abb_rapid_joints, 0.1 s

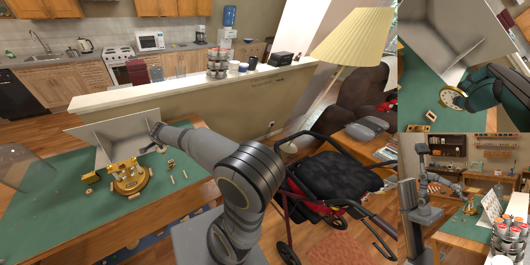R joints -14 0 9 116 -29 29 40, 478 142 174, 6 -3 -100, 100 7 5, 1, tips 13 32 104, 20 46 105, 6 46 105. Torso joints 531. Base. Camera 16 128 659, 68 -27 -68, -37 -93 0
MoveAbsJ [-13.6,0.1,9.0,116.2,-29.0,28.5,39.6], vmax, fine, tool0;
g_MoveTo 1.2;
Set_thumb [13.0,32.0,104.0];
Set_index [19.9,45.8,105.4];
Set_middle [5.9,45.8,105.0];
Set_torso [531.2];
Set_base [0.0,0.0,0.0];

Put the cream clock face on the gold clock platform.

MoveAbsJ [-18.3,-2.7,14.6,110.3,-37.8,39.9,51.3], vmax, fine, tool0;
g_MoveTo 0.0;
Set_thumb [13.7,39.1,101.7];
Set_index [19.0,42.0,104.1];
Set_middle [5.5,42.0,103.2];
Set_base [0.0,-0.1,0.0];
